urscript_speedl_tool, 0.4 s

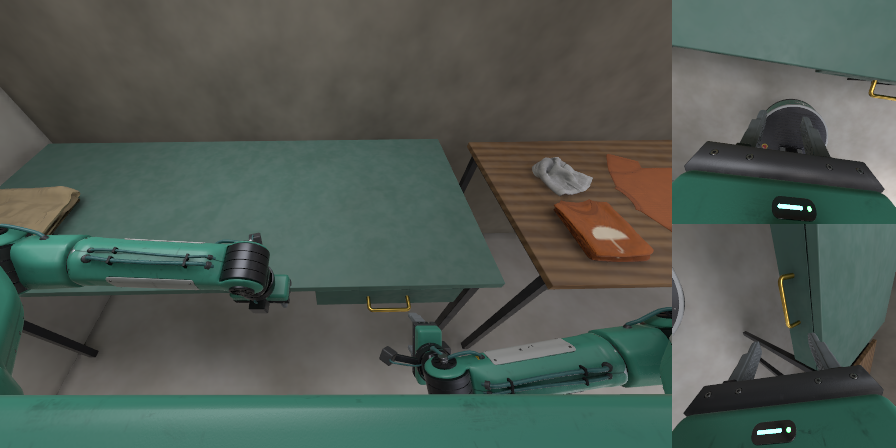R 188 672 218, 0 76 65, 0 -65 76, 70. L -151 601 265, 0 99 15, 100 0 -1, 50. Base. Head 0 50. Camera 1505, 0 77 64, 100 0 0

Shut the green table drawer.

halt
